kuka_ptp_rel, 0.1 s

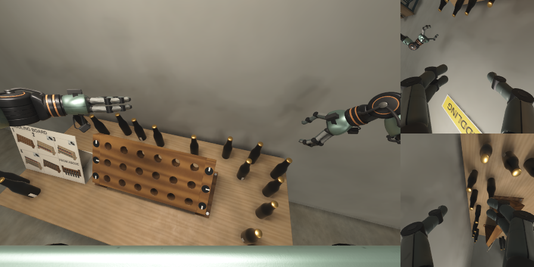R joints 9 66 100 -95 80 24, 512 -426 390, 34 35 -87, -93 28 -25, 73, tips 0 -46 146, 12 44 146, -12 44 146. L joints -18 106 114 11 33 9, 517 254 542, 48 -82 -30, 72 57 -40, 74, tips 0 47 146, 12 -44 146, -12 -44 147. Torso joints 867. Base. Head 0 52. Camera 129 0 862, 62 0 -78, 0 -100 0

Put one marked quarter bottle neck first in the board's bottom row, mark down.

R: PTP_REL {A1 -1.38, A2 -1.36, A3 -0.94, A4 0.96, A5 -3.70, A6 -6.05}
R: GRIP(74.2)
L: PTP_REL {A1 -0.54, A2 -1.95, A3 1.19, A4 5.82, A5 -1.95, A6 2.39}
L: GRIP(74.2)
